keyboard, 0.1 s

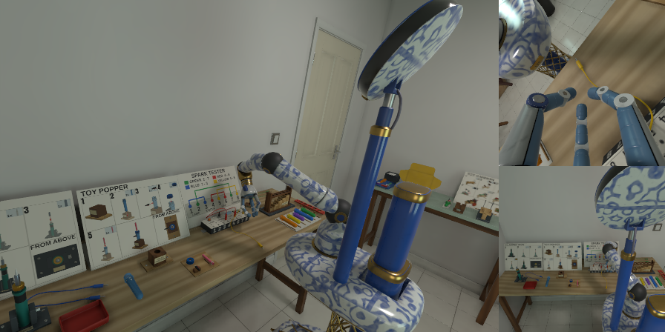R 94 599 1173, 29 75 -59, -68 60 43, 22, tips 0 -19 147, 16 10 147, -17 9 147. Base. Camera 711, 4 29 96, 99 -13 0

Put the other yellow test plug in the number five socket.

> d3 f6 s12 k1 e4 l5
